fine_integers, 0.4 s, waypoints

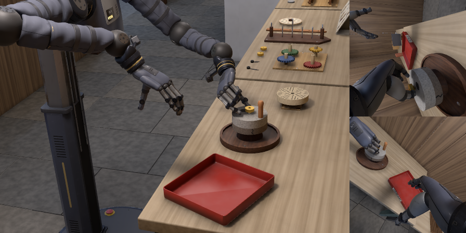R 371 -327 221, 0 0 -100, 100 0 0, 96, tips 15 -12 123, 21 106 124, 4 106 125, -13 107 122, -28 104 102. L 573 -87 113, 71 -30 -64, 39 92 0, 27, tips 13 -15 125, 15 -70 125, 7 -44 74, -10 -41 66, -22 -39 60. Camera 786 -1636 859, -25 86 -44, 97 24 -6
37145,-32711,22061,-22210,-22209,12,9600,1494,-1203,12307,2111,10564,12424,395,10632,12533,-1255,10667,12163,-2815,10435,10224,57255,-8733,11325,4543,22296,-2131,2668,1344,-1492,12528,1504,-6958,12509,657,-4361,7370,-998,-4057,6619,-2151,-3876,5965

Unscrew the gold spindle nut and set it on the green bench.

37016,-32874,22044,-22234,-22181,-3,9600,1492,-1200,12307,2112,10562,12425,393,10631,12533,-1256,10665,12164,-2816,10434,10224,57435,-5037,11423,4566,22306,-2149,1737,1526,-2409,12363,1495,-7011,12502,649,-4402,7292,-1001,-4063,6633,-2131,-3874,5965
